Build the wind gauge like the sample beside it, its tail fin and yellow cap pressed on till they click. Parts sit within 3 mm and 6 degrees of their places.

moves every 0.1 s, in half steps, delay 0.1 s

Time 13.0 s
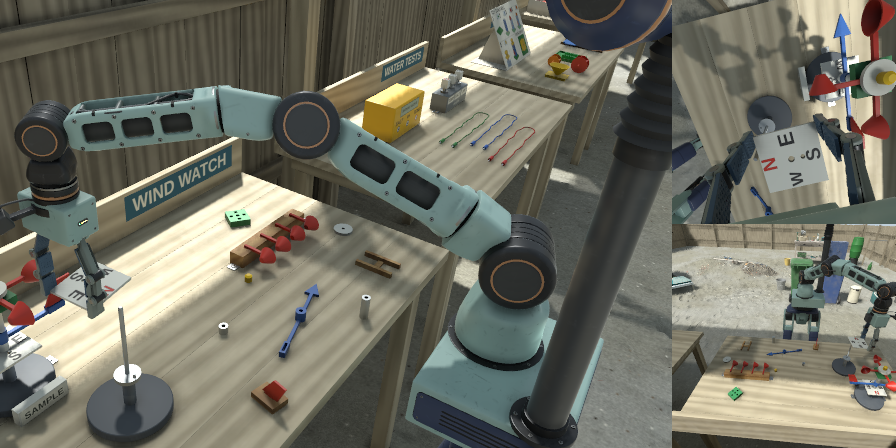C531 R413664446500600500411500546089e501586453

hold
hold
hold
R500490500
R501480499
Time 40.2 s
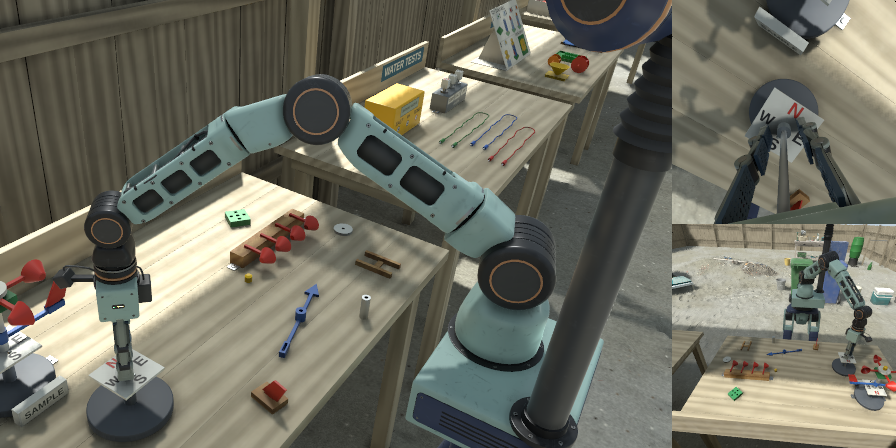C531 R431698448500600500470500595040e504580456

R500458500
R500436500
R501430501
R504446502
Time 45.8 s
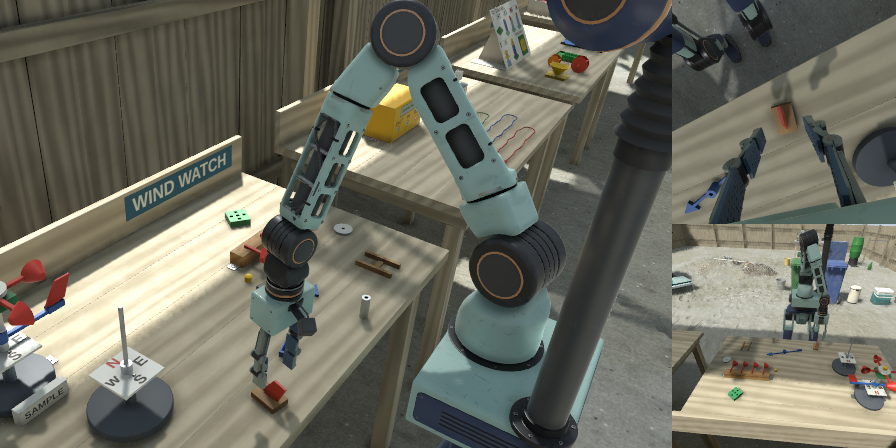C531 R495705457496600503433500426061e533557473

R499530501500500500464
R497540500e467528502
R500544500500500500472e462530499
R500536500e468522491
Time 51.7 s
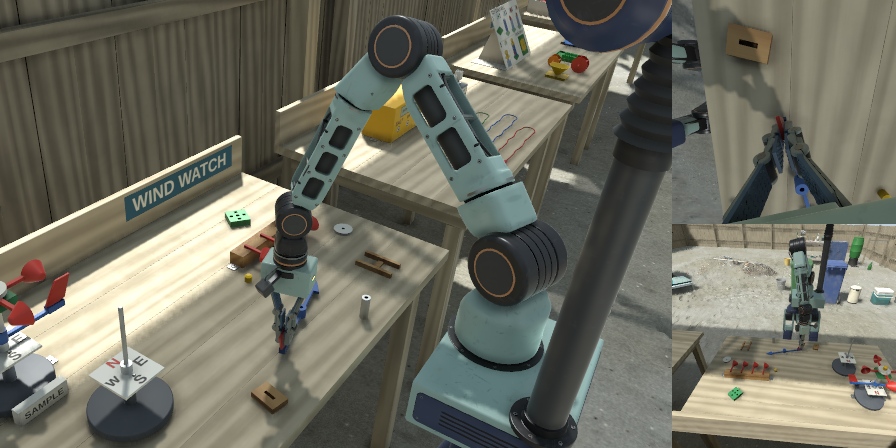C531 R497714490499600500403499525004e536565488

hold
hold
hold
R500486500
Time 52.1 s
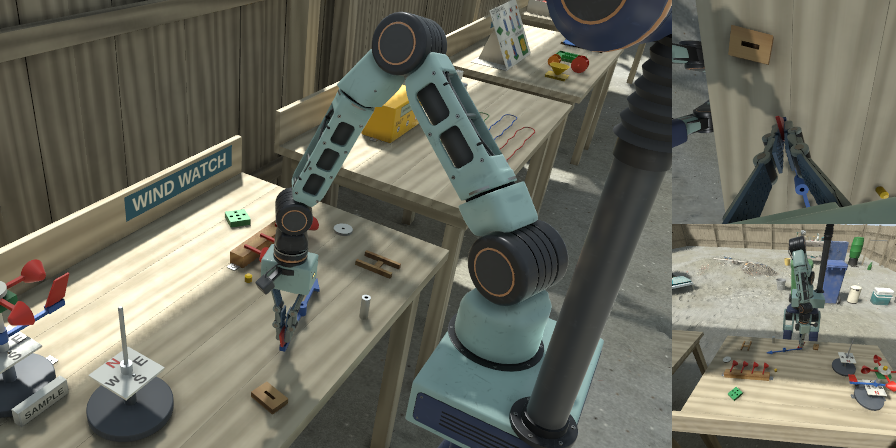C531 R497713490500600500403499525004e537564488

R500468500500502500500
R496450498499512499500
R488438495499524499500
R478428490500546500500
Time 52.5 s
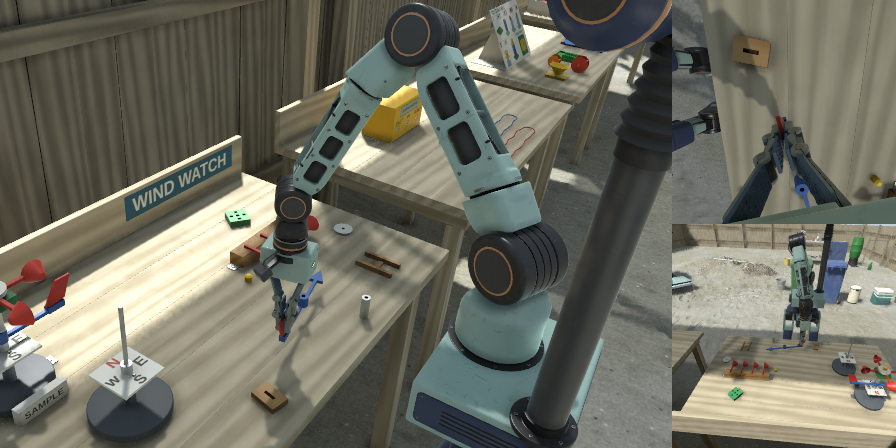C531 R496704490500600500405500531004e541560486

R468426485500566500500
R463428482500582500500
R461438484500590500500
R458444483500594500500
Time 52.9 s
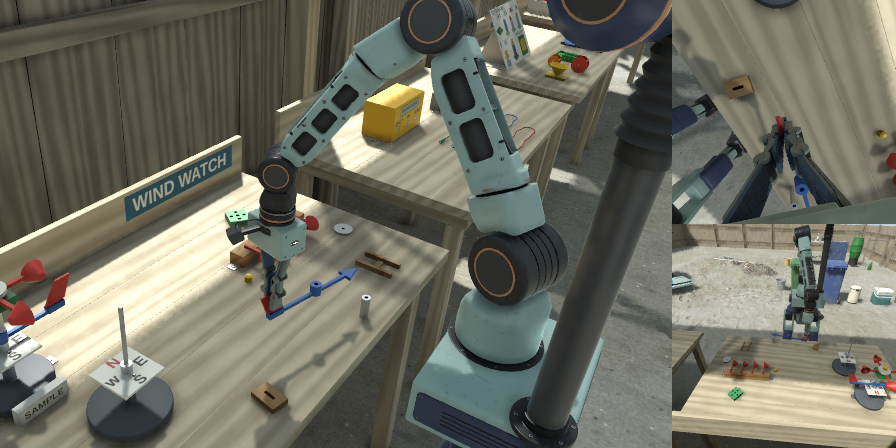C531 R489689487500600501434500575004e545552476

R460450482499592501500
R461452484499592501500
R461454484500592500500
R460458482500594500500
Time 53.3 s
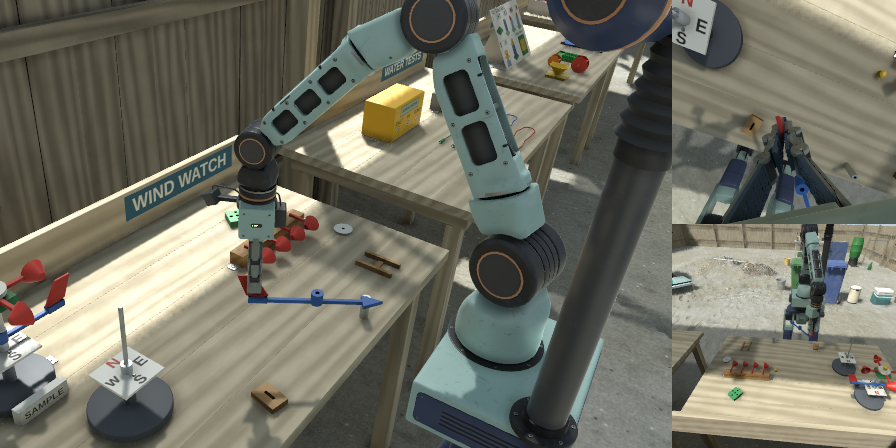C531 R481677484500600500500500600004e543548466

R460460482501594501500
R460462482501592501500
R457462482500592500500
R456462483500594500500
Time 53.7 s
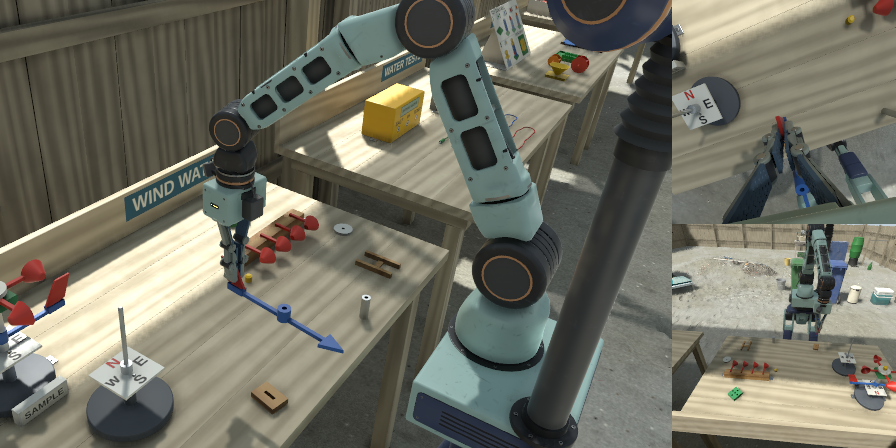C531 R472668479500600501566499576004e540547458

R454462482501594501500
R452462479501594501500
R450464477499592501500
R449466479499586501500e475512484
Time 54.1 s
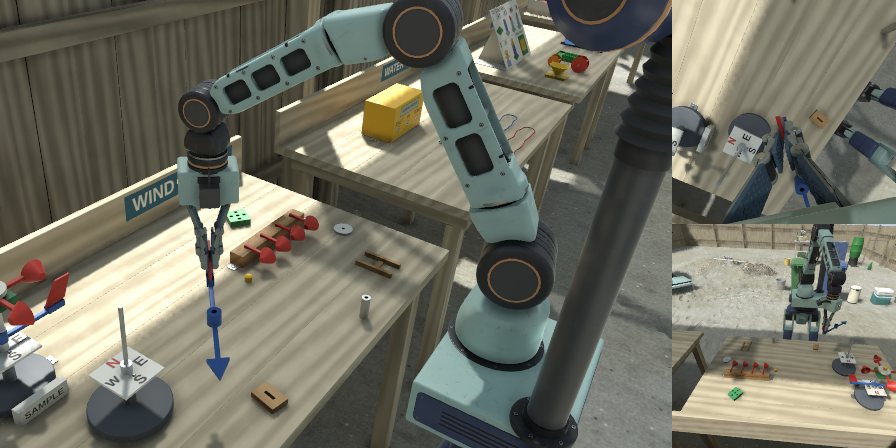C531 R461660475501600501599499514004e536548452

R447468477501582501500e474514486
R453476480501566501500e473514484
R461484484500550503500
R474496489499532501500
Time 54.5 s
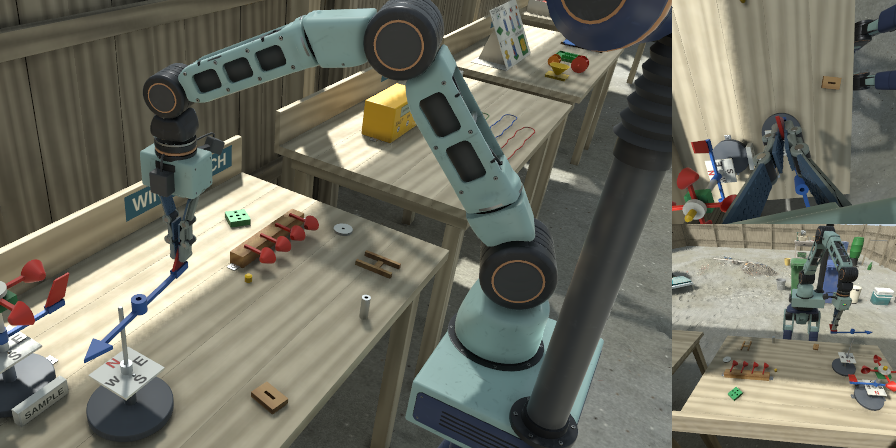C531 R450654470501600501591500459004e530551448

R485504495500518500500
R493506498
hold
hold
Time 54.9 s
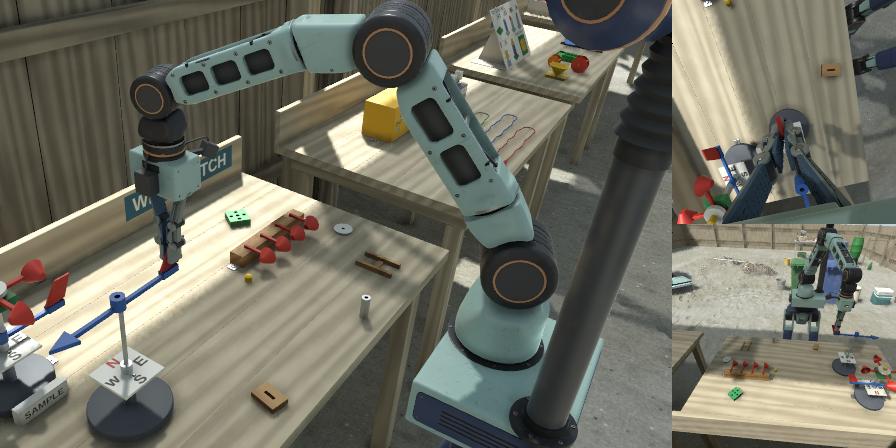C531 R447654469501600501586500448004e526553447

hold
hold
R498500510
R497502521
R497508524
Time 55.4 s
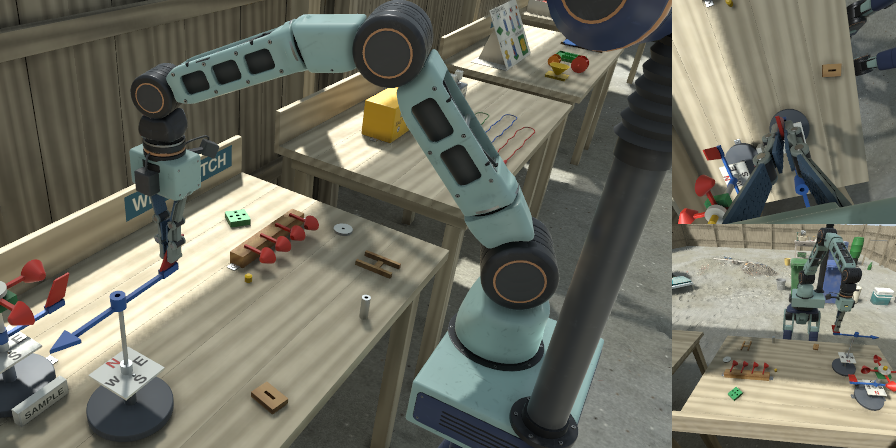C531 R447654471501600502586500449004e526553447

R499512520
R499516511
R498518504
R499518499
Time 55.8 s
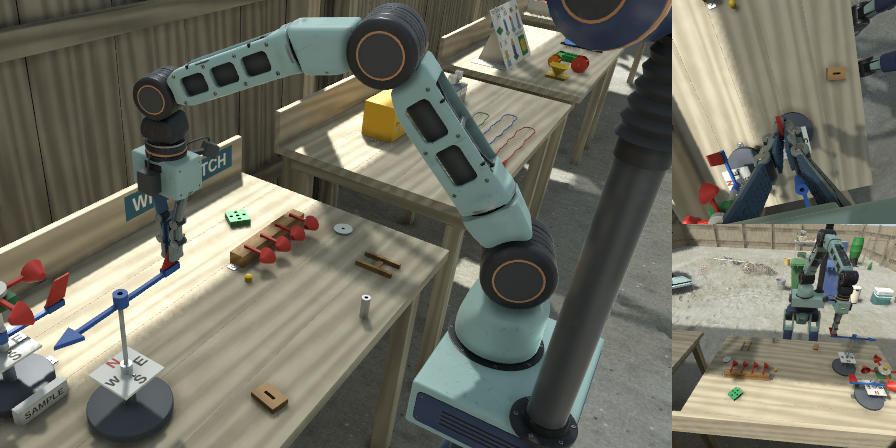C531 R447657474501600501586500449004e525554449

R499514499
R500508500
hold
hold
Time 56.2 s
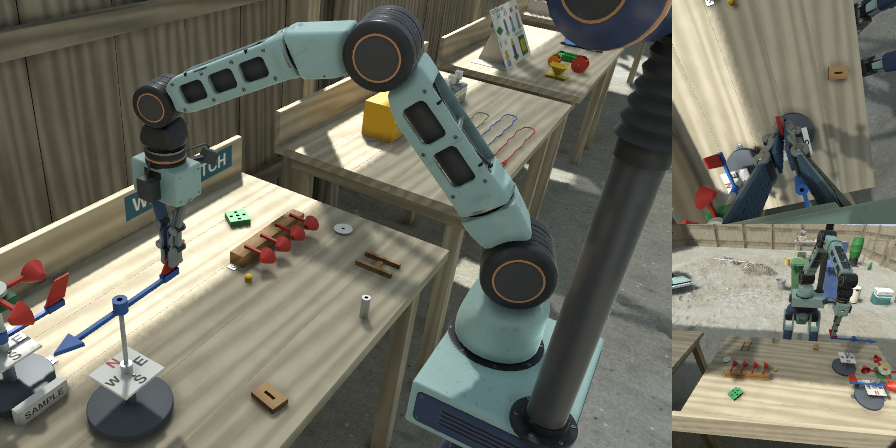C531 R447660474501600501586500449004e524555449

R500516500
R500534500
R500554500
R500568500
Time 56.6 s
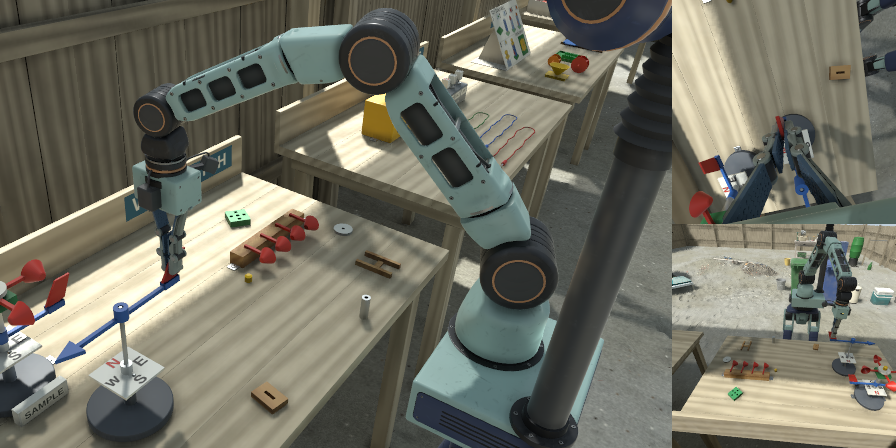C531 R447665474501600501586500449004e523556450

R500576500
R499576501
R499568501
R500556500
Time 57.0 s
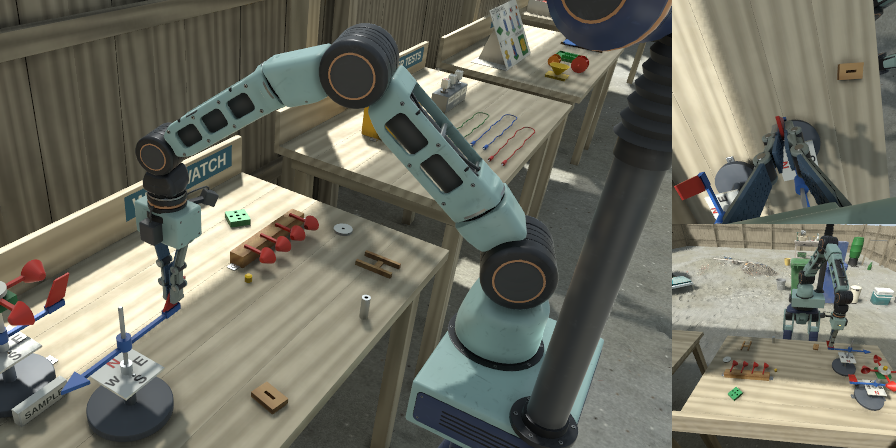C531 R447681474501600501586500449004e517562451

R500536500
R500520500
hold
hold
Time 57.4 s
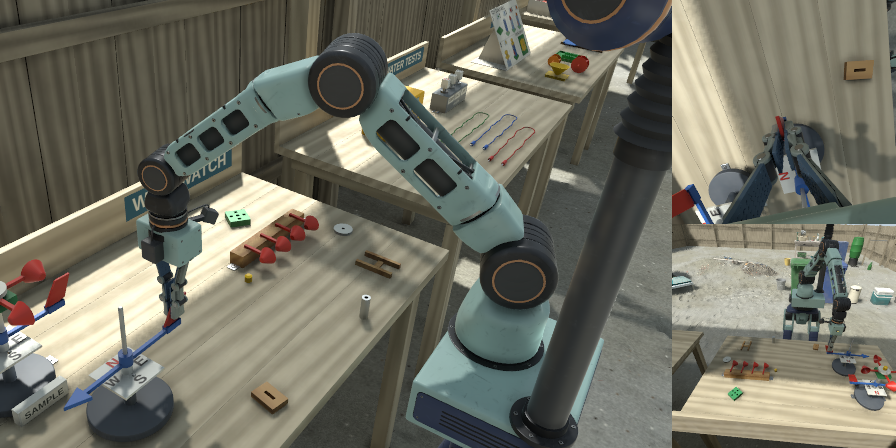C531 R447689474501600501586500449004e513566452

hold
R500500500500502500538
hold
hold
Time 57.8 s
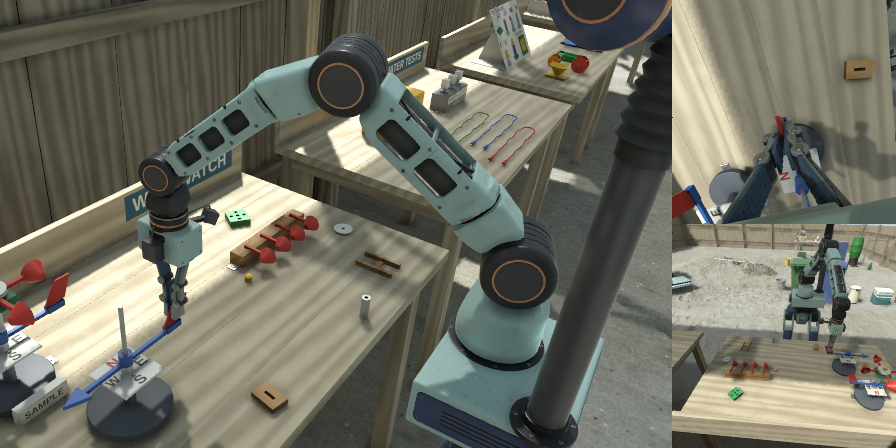C531 R447689474500600501585500448008e514566452

hold
hold
hold
R500498500
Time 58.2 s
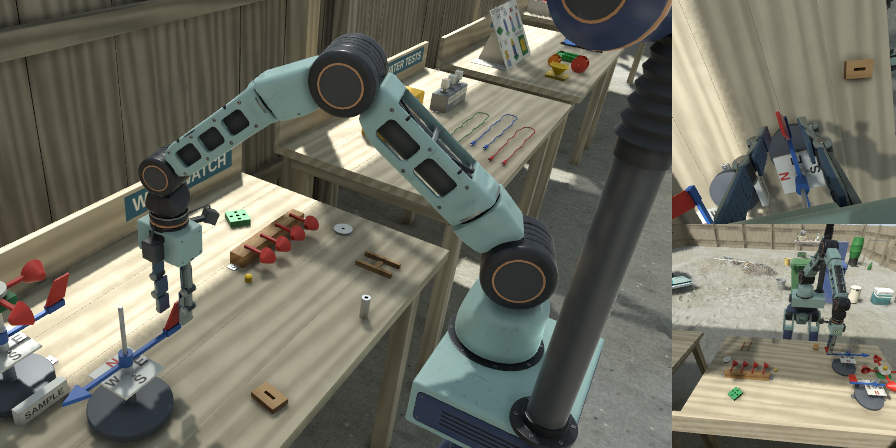C531 R447689474500600501585500448044e514566452

R500486500
R500470500
R500452500
R504442502500498500500
